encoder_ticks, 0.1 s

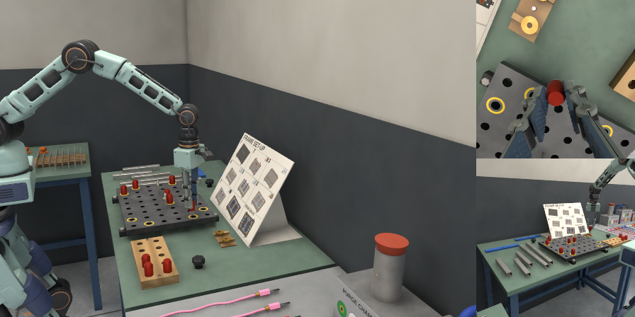R joints 28 48 5 78 -5 54 26, 570 -247 922, 0 0 -100, -74 -68 0, 23. Torso joints 390. Base. Camera 215 -1489 1454, 37 88 -29, 92 -39 -1
2365,2595,2110,2938,1987,2661,2348,23,390,0,0,2048

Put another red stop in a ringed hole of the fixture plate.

2310,2617,2108,2900,1991,2674,2397,0,390,0,0,2048
